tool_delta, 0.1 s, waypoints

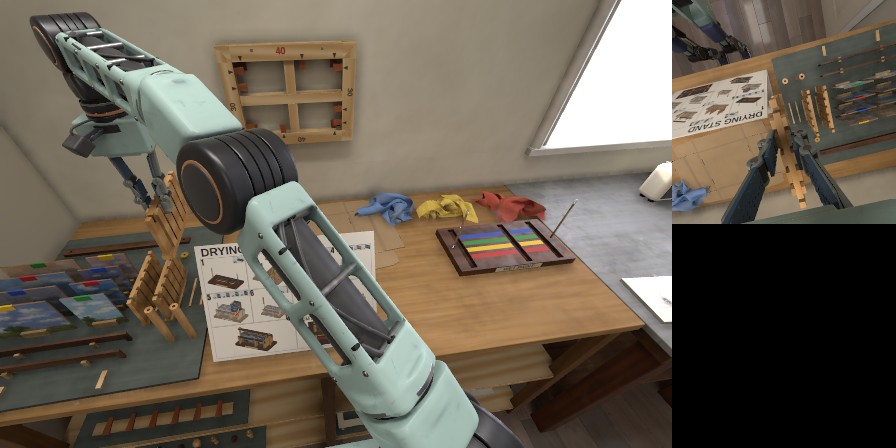R -364 360 466, 0 100 0, -99 -1 -16, 21. Base. Camera 745, 0 67 75, 100 0 0

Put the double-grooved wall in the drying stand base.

R505410450501500502491 B500499500
